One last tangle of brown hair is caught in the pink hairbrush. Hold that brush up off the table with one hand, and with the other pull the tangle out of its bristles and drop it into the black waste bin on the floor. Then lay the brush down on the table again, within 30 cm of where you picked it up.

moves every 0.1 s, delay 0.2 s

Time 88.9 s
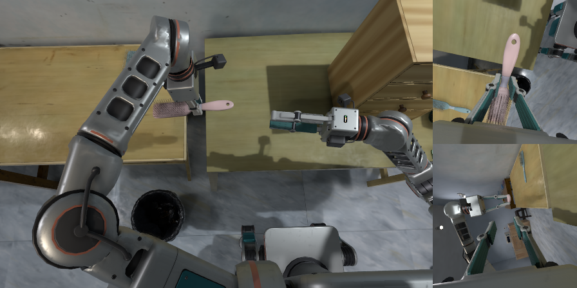C574 R541654312402514516514599498045e666699279 L486667329513599497508496400021e452592251

R501500499 L468540516499467504500
L469539516499467504500
L469539516499467504500e497520512
L469540516499467504500
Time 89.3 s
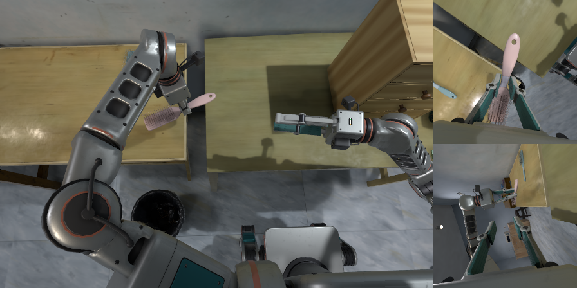C574 R543654311402514515514599498045e668699278 L475680335509600500544496411021e451597254

L468540516499467504500
L468540516499467504500
L469540516499468504500
L469539516499470504500
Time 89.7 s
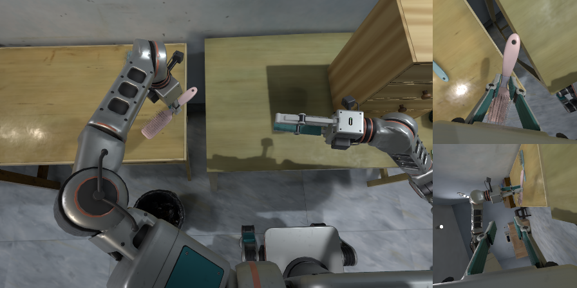C574 R543654311402514515514599498045e668699278 L464693340505600500575496434021e451604259

L471538515500475503500
L473537513500481503500
L477535511500489502500
L480532509
